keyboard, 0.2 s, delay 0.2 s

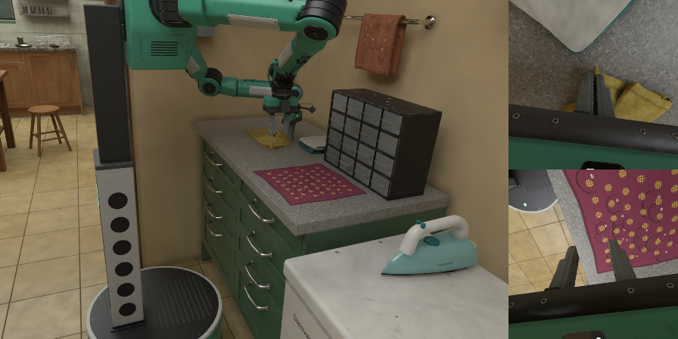R 103 385 1302, 0 100 0, 94 0 33, 40. L 195 535 1728, 1 100 0, -56 0 -83, 2. Base. Camera 1485, 2 38 93, 100 -5 0

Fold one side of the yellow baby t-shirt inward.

L> d3 r2 s6 e7 l1 x1
